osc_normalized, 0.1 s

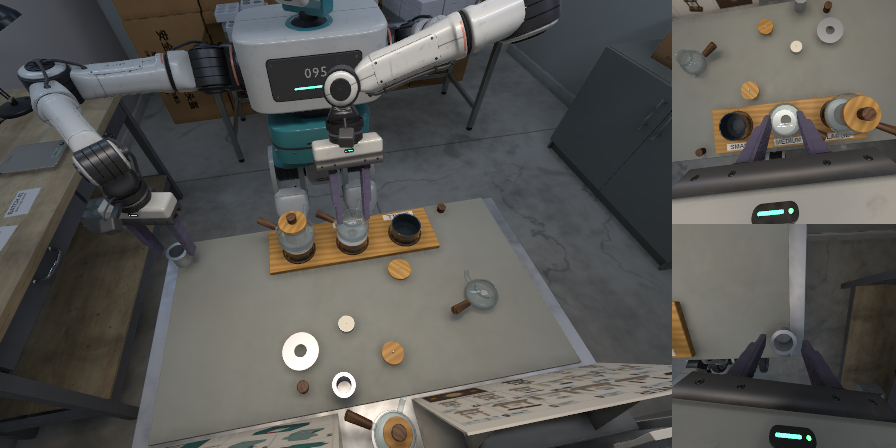R 377 -373 66, 0 0 -100, -15 -99 0, 66. L 397 39 128, 35 2 -94, 5 -100 0, 47. Base. Camera 815 -30 648, -61 5 -79, 13 99 -4

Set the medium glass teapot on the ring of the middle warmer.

[0.000, 0.000, 0.000, 0.000, 0.000, 0.000, 0.27, 0.000, 0.000, 0.000, 0.000, 0.000, 0.000, 0.03, 0.000, 0.000, 0.000]
